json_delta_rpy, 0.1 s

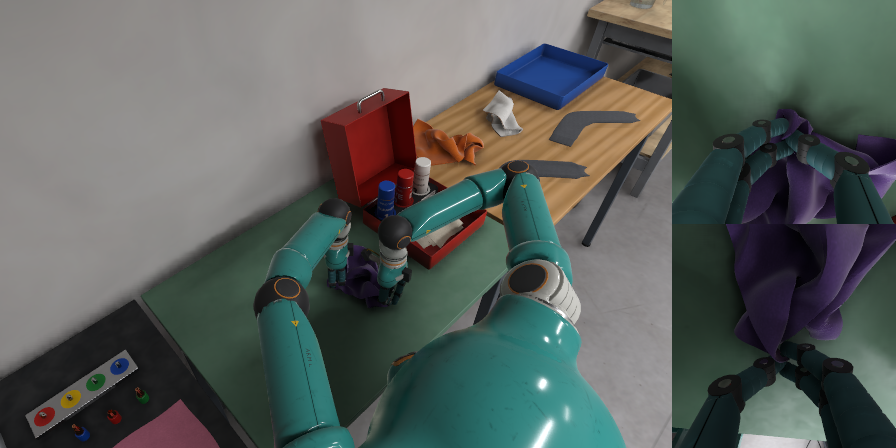R 369 -224 22, -1 -2 -100, 20 -98 2, 0, tips 0 -6 146, 12 4 148, -12 2 147. L 503 -171 17, 0 -1 -100, 74 -67 1, 0, tips 0 10 144, 12 -3 146, -12 4 144. Base. Camera -43 319 948, 53 -48 -70, -69 -73 -2

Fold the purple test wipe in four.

{}
